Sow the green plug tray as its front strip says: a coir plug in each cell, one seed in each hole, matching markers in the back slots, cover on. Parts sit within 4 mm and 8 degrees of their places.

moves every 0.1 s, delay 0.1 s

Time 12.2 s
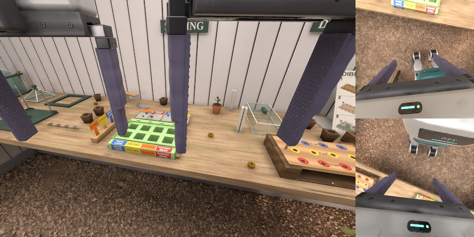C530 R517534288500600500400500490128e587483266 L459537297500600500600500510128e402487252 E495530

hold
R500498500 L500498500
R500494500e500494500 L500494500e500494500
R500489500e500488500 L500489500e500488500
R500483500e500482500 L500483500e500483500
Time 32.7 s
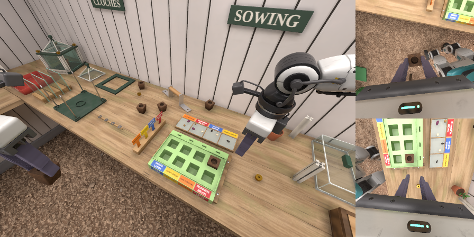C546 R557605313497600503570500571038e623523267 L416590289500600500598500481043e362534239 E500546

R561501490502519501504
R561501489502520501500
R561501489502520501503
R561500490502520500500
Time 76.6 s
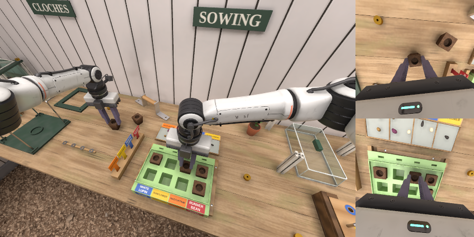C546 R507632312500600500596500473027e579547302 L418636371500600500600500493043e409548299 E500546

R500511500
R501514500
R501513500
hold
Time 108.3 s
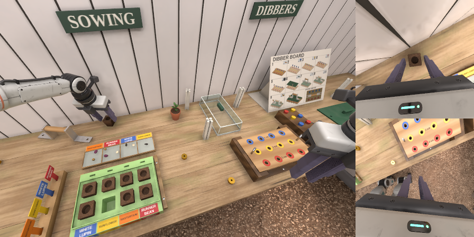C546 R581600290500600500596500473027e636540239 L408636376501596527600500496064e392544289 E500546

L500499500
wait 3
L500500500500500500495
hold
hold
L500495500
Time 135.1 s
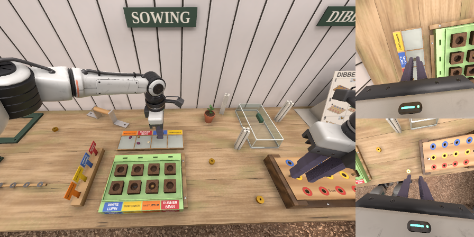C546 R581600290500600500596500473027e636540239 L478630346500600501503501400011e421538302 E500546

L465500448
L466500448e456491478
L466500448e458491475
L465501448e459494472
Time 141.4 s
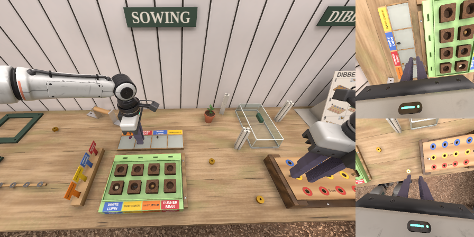C546 R581600290500600500596500473027e636540239 L456629333500600501503501400012e396533291 E500546

L471502448
L476505455
L482509465
L490509481
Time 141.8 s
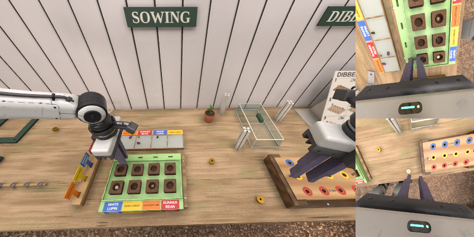C546 R581599290500600500596500473027e636540239 L445630312500600501503501400012e382532280 E500546

L496507494
L499504499
hold
hold
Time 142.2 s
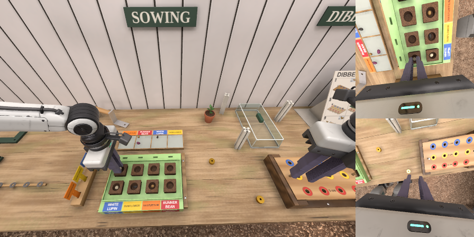C546 R581599290500600500596500473027e636540239 L443632309500600500503500400012e382533279 E500546

hold
hold
L500500500500500500516
hold
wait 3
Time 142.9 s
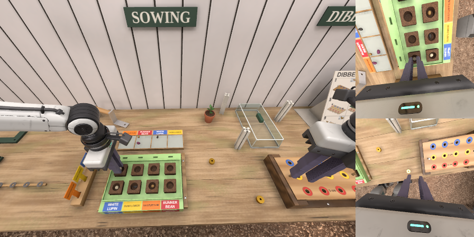C546 R581599290500600500596500473027e636540239 L443632309500600500503500400028e382533279 E500546

hold
L500496502
L501490506
L503489519e508492507
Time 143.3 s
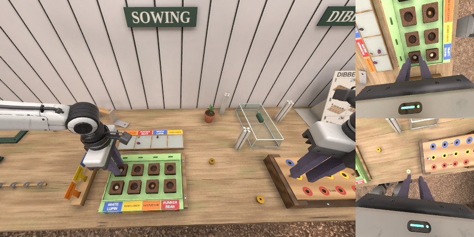C546 R581599290500600500596500473027e636540239 L443630310500600500503500400028e382533279 E500546

L507494537e518495517
L510499550e525501523
L510501555e528505524
L510500556500500500503e531507524
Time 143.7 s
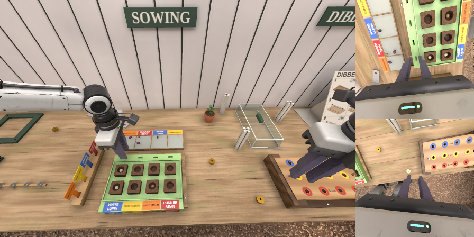C546 R581600290500600500596500473027e636540239 L446629326500600499503499400028e388532285 E500546

L510499556e533509523
L509505549e532512520
L507515538e527516515
L504519524e520514510
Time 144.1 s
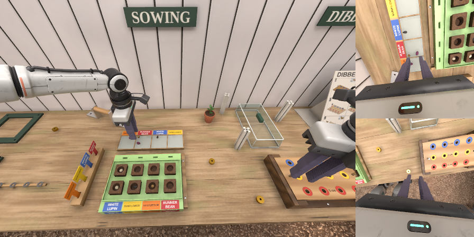C546 R581600290500600500596500473027e636540239 L450631349500600499503499400031e403536295 E500546

L501516510e508511504
L500510502e502506501
L499504500
hold
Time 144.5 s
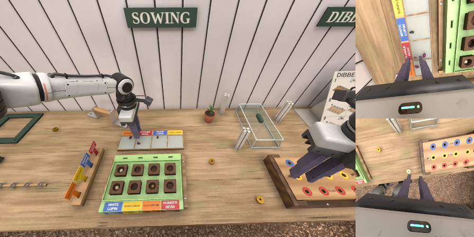C546 R581600290500600500596500473027e636540239 L451637353500600499503499400031e408541299 E500546

L500500500
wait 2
L500503500500500500491
L500506500500500500487
L500508500
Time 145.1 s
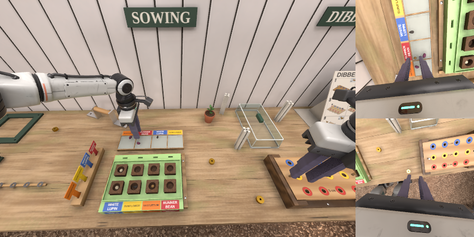C546 R581600290500600500596500473027e636540239 L451637353500600500503500400031e408541298 E500546

L500509500
L500508500
L500506500
hold
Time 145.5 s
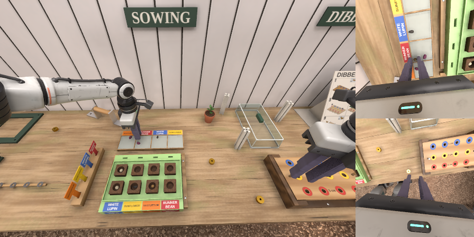C546 R581600290500600500596500473027e636540239 L451641353500600500503500400018e409543299 E500546

hold
L500500500500499500491
hold
L500500500500500500500
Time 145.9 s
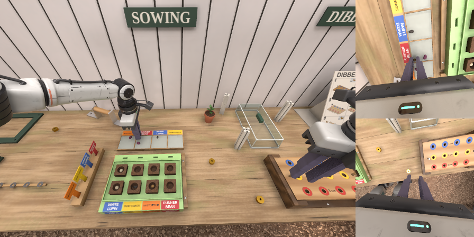C546 R581600290500600500596500473027e636540239 L451641353500600500504500400010e409544299 E500546

hold
L500500500500500500497
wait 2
L500491500
L501480498
L506470490
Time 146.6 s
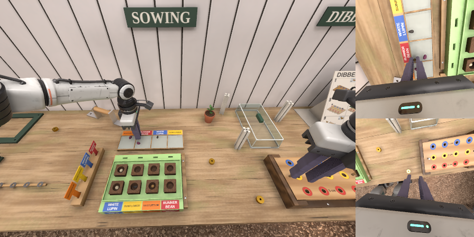C546 R581600290500600500596500473027e636540239 L451639353500600500503500400010e408542298 E500546

L512467478e488475493
L521478464e491477494
L526493454e493486495
L529500450e498492498
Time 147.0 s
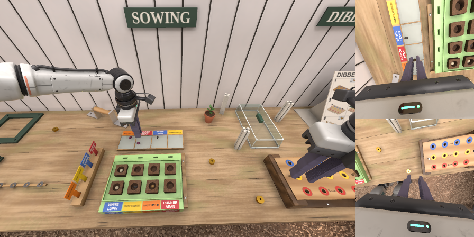C546 R581600290500600500596500473027e636540239 L456628344500600501503501400010e404534296 E500546

L529500450e502492500
L529501448e506493502
L528502451e510495504
L521506463
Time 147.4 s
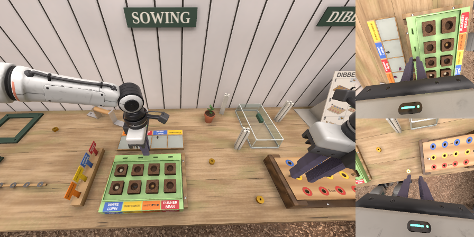C546 R581600290500600500596500473027e636540239 L471628319500600501503501400010e407530297 E500546

L513511477
L506511488
L502507497
L501503500
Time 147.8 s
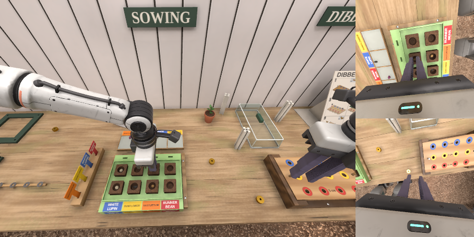C546 R581600290500600500596500473027e636540239 L476632310500600500503500400010e409532298 E500546

hold
hold
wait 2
L499500500
L498500500500500500516
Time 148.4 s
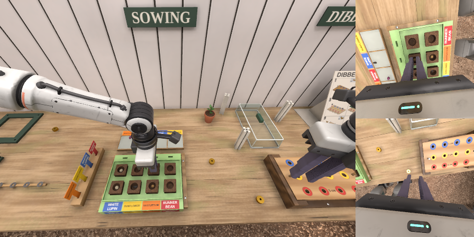C546 R581600290500600500596500473027e636540239 L476632310500600500503500400010e409532298 E500546

hold
hold
hold
L500499501
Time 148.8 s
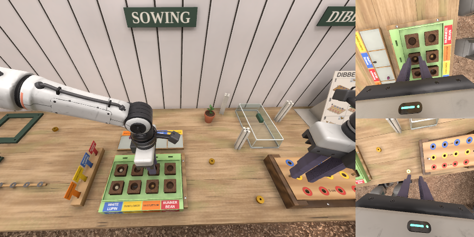C546 R581600290500600500596500473027e636540239 L475632310500600500503500400026e409532298 E500546

L497494506500502500500
L492489514500505500500
L481491530500510500500
L470496545500515500503
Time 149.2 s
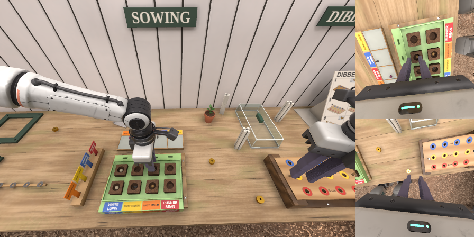C546 R581600290500600500596500473027e636540239 L473629315500600500498500400026e406531297 E500546

L464500552500517500500e487503494
L464502552500517500504
L469508546501516500500
L475516536501513500500
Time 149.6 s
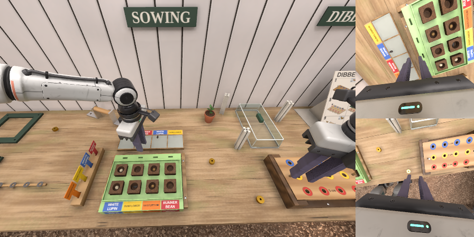C546 R581600290500600500596500473027e636540239 L458629337500600499474499403030e402535295 E500546

L486518521501507500500
L496515507501503500500
L501508501
hold
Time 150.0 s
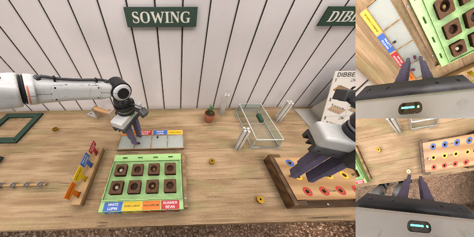C546 R581599290500600500596500473027e636540239 L452636344500600499465500406030e403539296 E500546

hold
hold
hold
L500503500500500500491
L500506500500500500488
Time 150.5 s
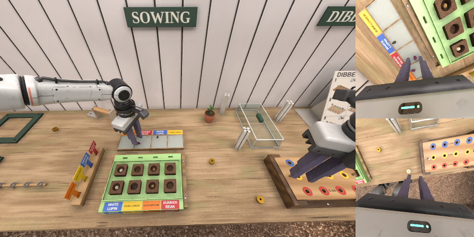C546 R581600290500600500596500473027e636540239 L453636344500600500465500406030e403539296 E500546

L500509500
L500509500
L500508500e503500501
L500506500e503500502
